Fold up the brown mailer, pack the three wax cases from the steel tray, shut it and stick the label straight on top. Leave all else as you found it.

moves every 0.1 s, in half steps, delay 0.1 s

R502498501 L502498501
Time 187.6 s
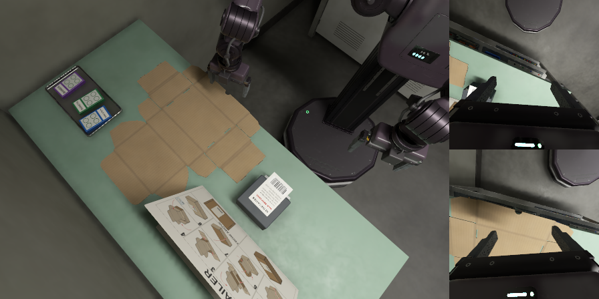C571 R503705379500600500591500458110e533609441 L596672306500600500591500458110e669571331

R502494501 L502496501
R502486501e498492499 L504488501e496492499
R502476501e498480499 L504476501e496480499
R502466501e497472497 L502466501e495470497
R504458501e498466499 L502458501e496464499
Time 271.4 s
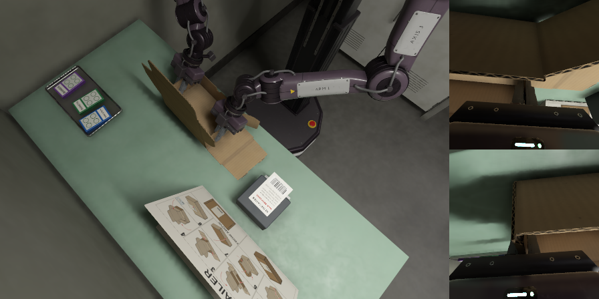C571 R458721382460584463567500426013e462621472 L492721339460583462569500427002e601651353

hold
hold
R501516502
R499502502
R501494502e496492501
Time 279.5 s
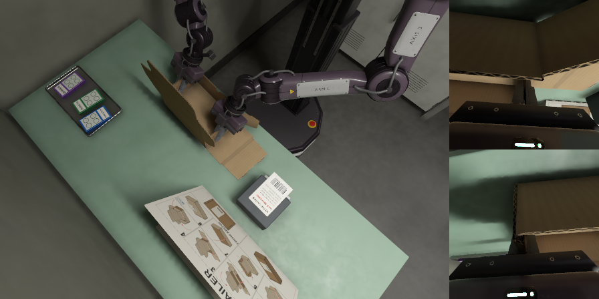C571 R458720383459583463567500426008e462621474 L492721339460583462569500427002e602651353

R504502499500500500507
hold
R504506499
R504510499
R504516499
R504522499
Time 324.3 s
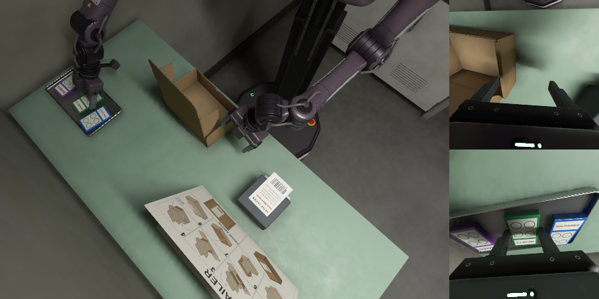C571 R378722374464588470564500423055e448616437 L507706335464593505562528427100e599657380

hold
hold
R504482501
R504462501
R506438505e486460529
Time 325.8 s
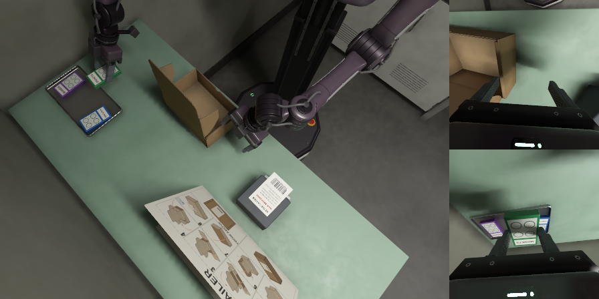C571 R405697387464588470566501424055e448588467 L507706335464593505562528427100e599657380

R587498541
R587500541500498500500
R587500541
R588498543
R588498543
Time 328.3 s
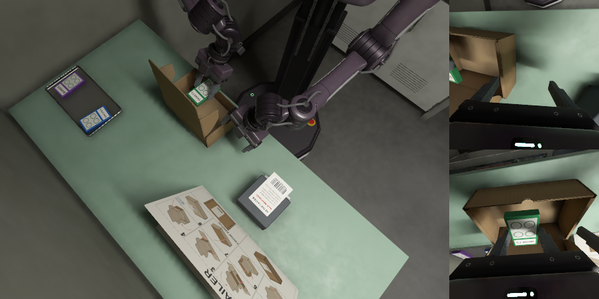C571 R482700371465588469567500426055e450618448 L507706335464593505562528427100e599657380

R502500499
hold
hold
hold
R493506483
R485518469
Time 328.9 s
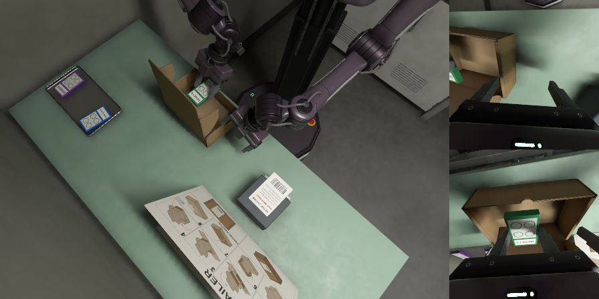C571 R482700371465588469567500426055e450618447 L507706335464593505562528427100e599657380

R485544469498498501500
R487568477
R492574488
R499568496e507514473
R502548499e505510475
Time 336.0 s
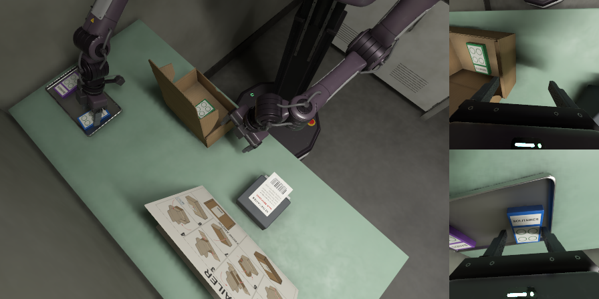C571 R384721359463588471562500421069e450618428 L507706335464593505562528427100e599657380

R505496503500500500483
hold
hold
R504498501
hold
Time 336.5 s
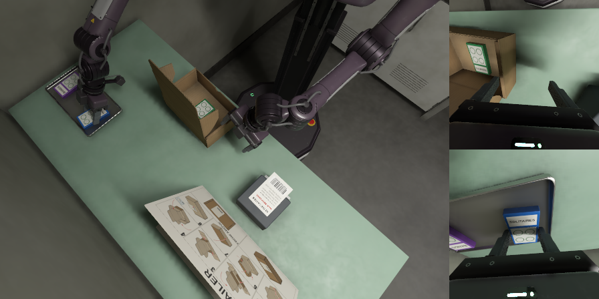C571 R384721359463588471562500421055e450618428 L507706335464593505562528427100e599657380

hold
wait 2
R502482501
R504464501
R505436503e481462527
R511416507500498500500
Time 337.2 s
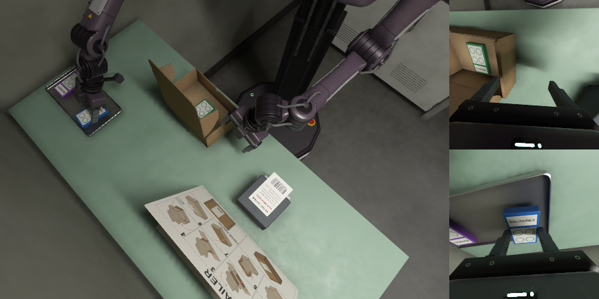C571 R384714358463588471562500421055e447613433 L507706334464593505562528427100e599657380

R517412514500496500500
R527424519500496500500
R543446531500496500500
R559470543
R570488552
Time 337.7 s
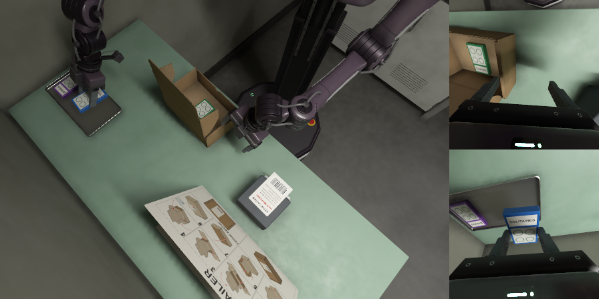C571 R393697366464588470564500423055e444601450 L507706335464593505562528427100e599657380

R575496555500498500500
R577498556
R577498556
R578500558500498500500
R580500558
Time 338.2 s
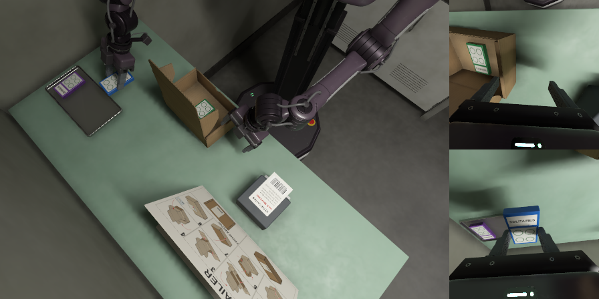C571 R414697381464588470565501424055e447591465 L507706335464593505562528427100e599657380

R577498556499498498500
R578500558
R577500556500498500500
R577500556
R577498556500498500500
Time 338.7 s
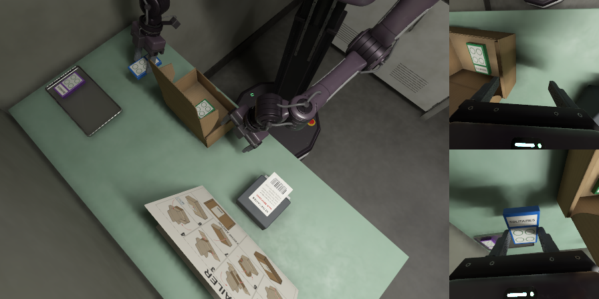C571 R435697397465588469566500425055e450580473 L507706335464593505562528427100e599657380

R577498550
R576500532500498500500
R574502509
R570502477
R567500451
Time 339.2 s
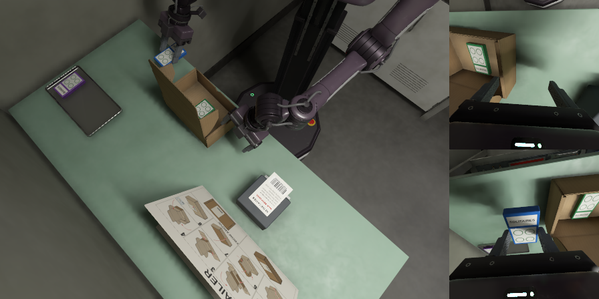C571 R455697402465588469567500426055e450580473 L507706335464593505562528427100e599657380

R565500437
R565502431
R564500429e487578441
R562502429
R555504425
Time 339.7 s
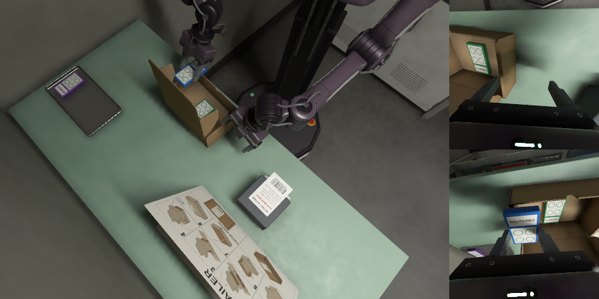C571 R473698383465588468567500426055e447601459 L507706335464593505562528427100e599656380

R548508429
R534506446
R523504466
R512502486
hold
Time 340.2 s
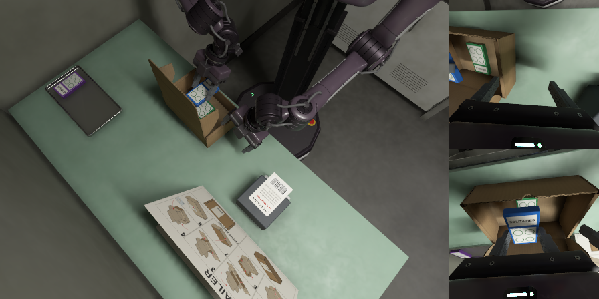C571 R481700370465588468567500426055e449616446 L507706335464593505562528427100e599656380

hold
hold
R502498499
hold
R500502494
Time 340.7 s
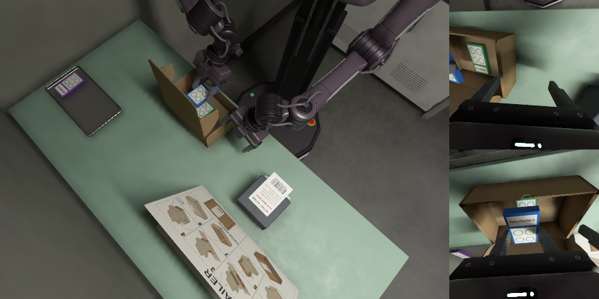C571 R480700370465588468567500426055e449616446 L507706335464593505562528427100e599656380

R492508481
R487524470
R485548469
R489560478
R495558491e502506479
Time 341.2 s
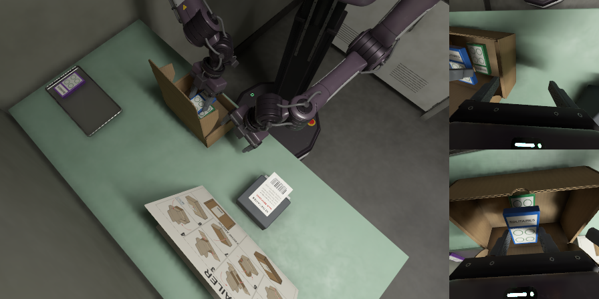C571 R477708364465588469567500426055e450618443 L507706335464593505562528427100e599656380

R500546500
R501530502
R502516501498500501514
R502506501
hold
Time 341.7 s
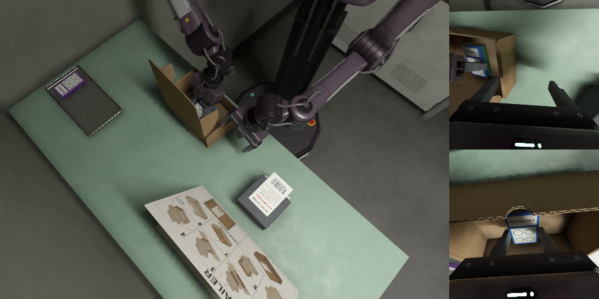C571 R477718363465588468567500426061e451620439 L507706335464593505562528427100e599656380

hold
hold
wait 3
R504484501
R506466505
R514448519
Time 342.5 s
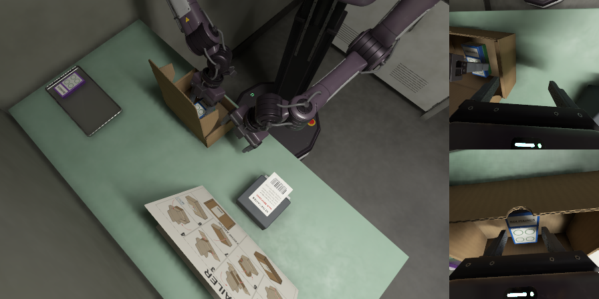C571 R477716363465588468567500426069e450619441 L507706335464593505562528427100e599656380

R520434534
R512438549
R496452557
R476472568
R460488575
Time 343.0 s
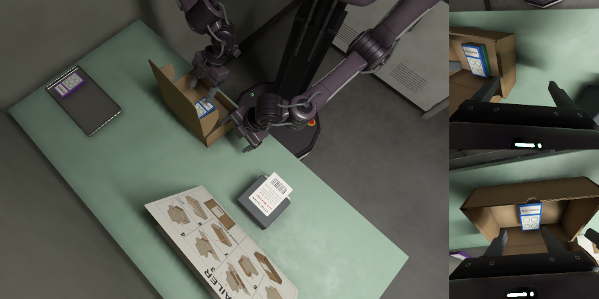C571 R478701375465588468567500426069e447608454 L507706335464593505562528427100e599656380

R450494577
R447496576
R445496575
R444498573
R443498569
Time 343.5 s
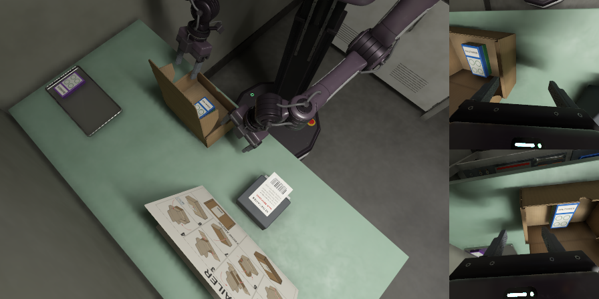C571 R463700396465588468567500426069e449587470 L507706335464593505562528427100e599656380

R439496560
R432498545501498502500
R426498526
R420498505501498502500
R413498488501496504500
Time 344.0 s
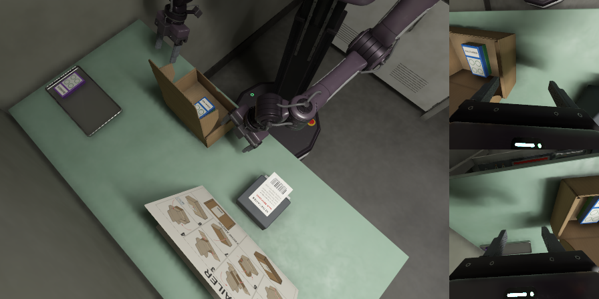C571 R444700408465588468568501427069e452576475 L507706335464593505562528427100e599656380

R409496483499496504500
R412496484499498504500
R412496484501498504500
R414498484501496504500
R413496482499496504500
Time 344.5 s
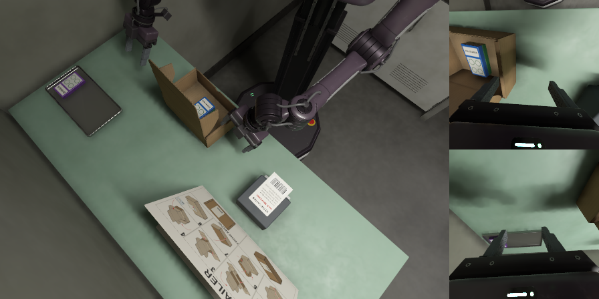C571 R418699403463587467571503429069e451579474 L507706335464593505562528427100e599656380

R411496483
R410496485501498504500
R411496483499496504500
R413496482499496504500
R414498484501496504500
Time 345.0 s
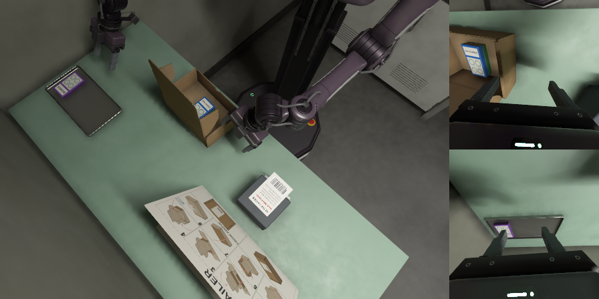C571 R392699398461585465573505432069e448587468 L507706335464593505562528427100e599656380

R416504485499496504500
R419516488500498506500
R427532493500500506500e489554443
R436542494498500507500e494554437
R453534495
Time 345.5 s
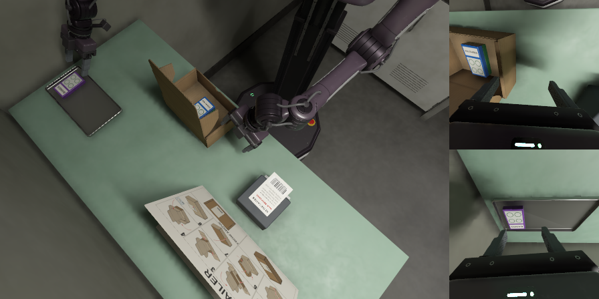C571 R370705395459584464574508433069e445601455 L507706335464593505562528427100e599657380

R475524499499500504500
R490510501
hold
hold
hold
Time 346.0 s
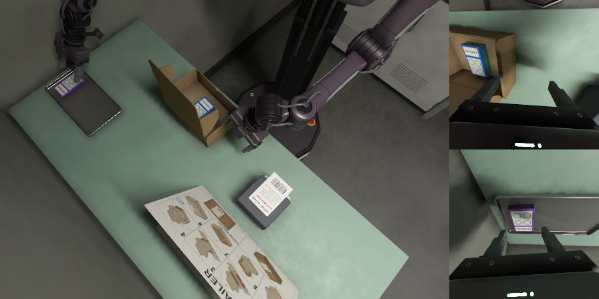C571 R364710394457582463574509433069e446605451 L507706335464593505562528427100e599657380

R498510499498500499500
R491522498497500497500
R491534497497502497500
R493540498497502497500
R498536501
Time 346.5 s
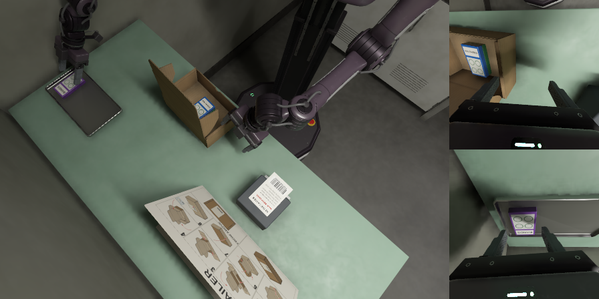C571 R361716393459583462574506433069e448614442 L507706335464593505562528427100e599657380

R501524504
R505510503
hold
hold
R504496501500500500483
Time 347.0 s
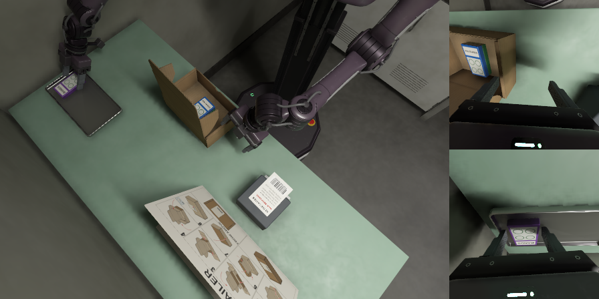C571 R361722394459583461574505433069e449618438 L507706335464593505562528427100e599657380

hold
hold
hold
hold
hold
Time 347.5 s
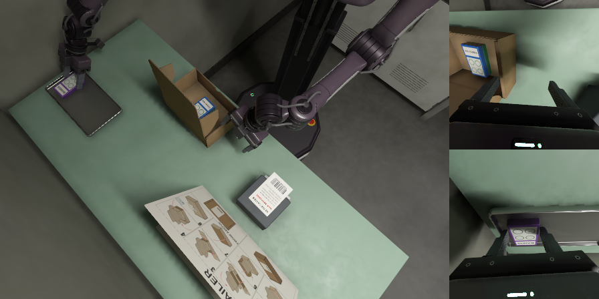C571 R361722393459583461574505433056e449618437 L507706335464593505562528427100e599657380

hold
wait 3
R507494502
hold
hold
hold
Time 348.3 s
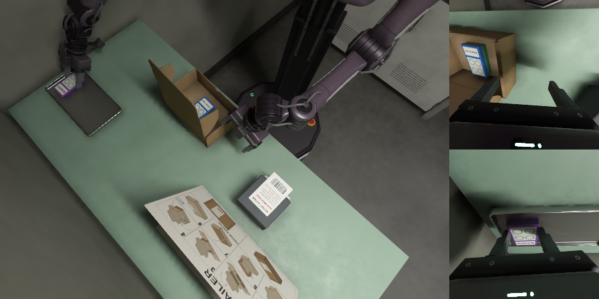C571 R361722394459583461574505433055e449618438 L507706335464593505562528427100e599657380

R506480500
R510460499
R521438502500502500500
R537426504498502499500
R552424507498504499500
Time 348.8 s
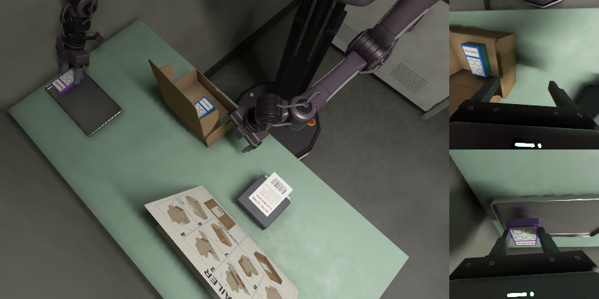C571 R365710394459583462573505432055e446605452 L507706335464593505562528427100e599657380

R563430508498504499500
R576450511497504497500
R586472514
R593488518
R596494522499500498500
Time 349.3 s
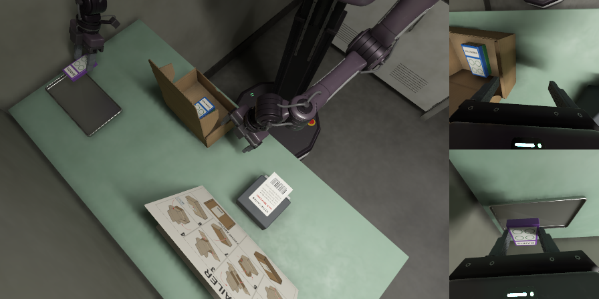C571 R386698397459583462571503429055e448588468 L507706335464593505562528427100e599657380

R598496521499502498500
R598496521
R599498523500502500500
R598496521
R598496521498502499500e511484517
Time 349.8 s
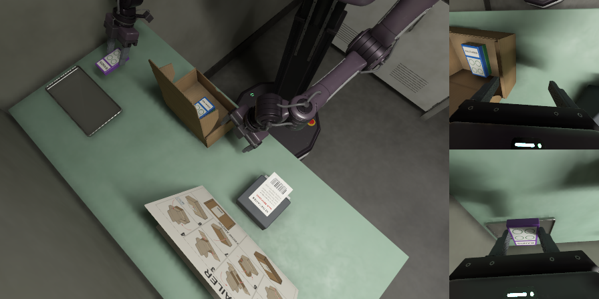C571 R412698403458583463569502428055e451578474 L507706335464593505562528427100e599657380

R596498522e511488516
R596496522e506490507
R599498525500502500500e501488502
R598498521
R597498519499502498500
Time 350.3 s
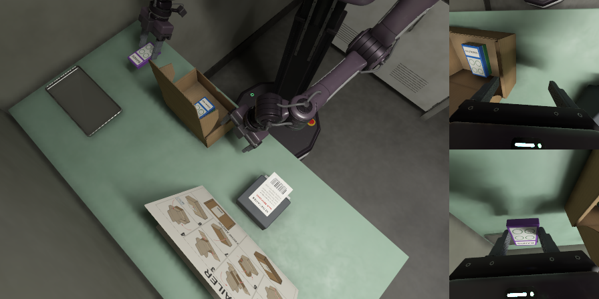C571 R439697409458583462568501427055e452575476 L507706335464593505562528427100e599656380

R592496508
R588498495
R581500472
R575500451
R570500435
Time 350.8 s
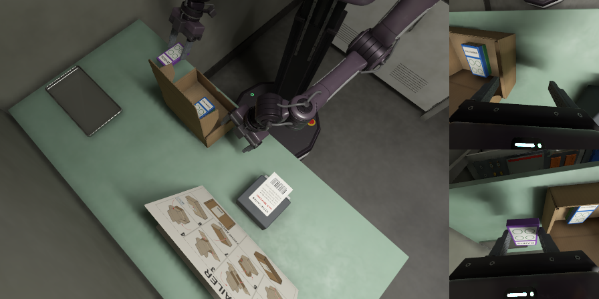C571 R462697404459583462568500426055e450586472 L507706335464593505562528427100e599656380

R569502430
R566500426
R564500427498500501500
R561504425
R553508426e509574439
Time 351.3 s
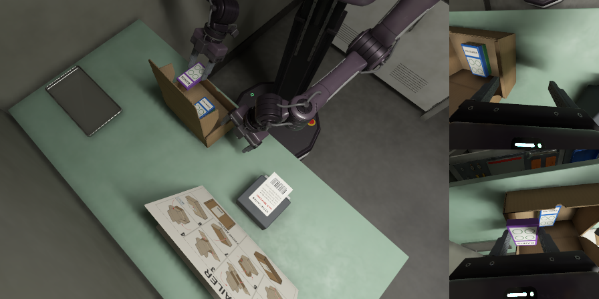C571 R479698384459583462568500426055e449610459 L507706335464593505562528427100e599656380

R538506439
R525504459
R516502483
hold
hold
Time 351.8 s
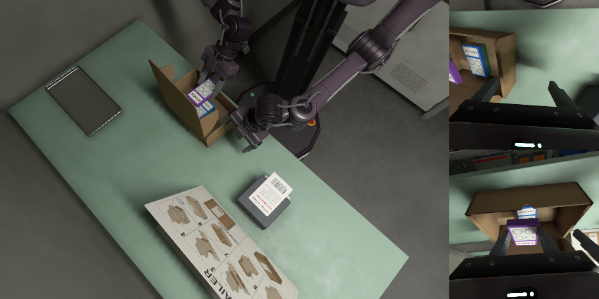C571 R485700374459583462568500426055e451618452 L507706335464593505562528427100e599656380

R503498503
R502498501
R499504490
R494510479
R489528476
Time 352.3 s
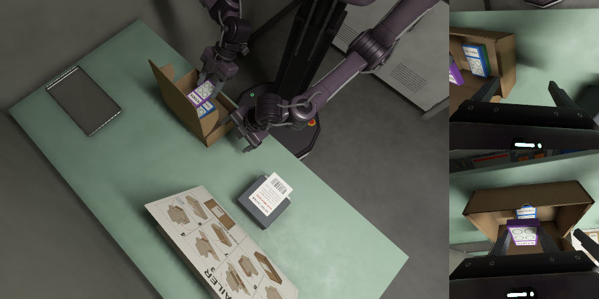C571 R484701371459583462568500426055e453620453 L507706335464593505562528427100e599656380

R486546475
R492548481
R498542492500498500500
R502532499
R502522501500500500514
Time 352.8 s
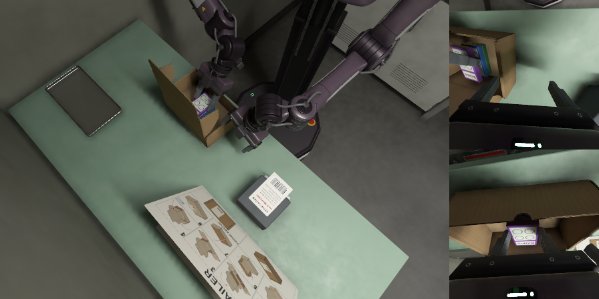C571 R481713367459583462568500427055e457627452 L507706335464593505562528427100e599656380

R502510501
hold
hold
hold
hold
hold
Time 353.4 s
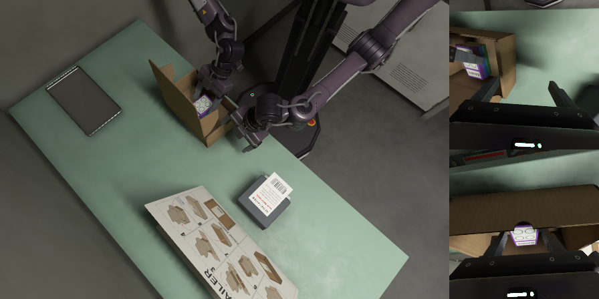C571 R481714367459583462568500427069e457627452 L507706335464593505562528427100e599656380

hold
R502500501
hold
R502500501
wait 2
R505484503
R506466505
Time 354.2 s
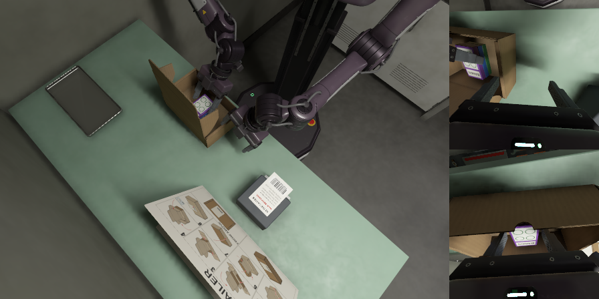C571 R481713367459583462568500427069e457627452 L507706335464593505562528427100e599656380

R508444512
R511428522
R508438521
R506458515
R507480508
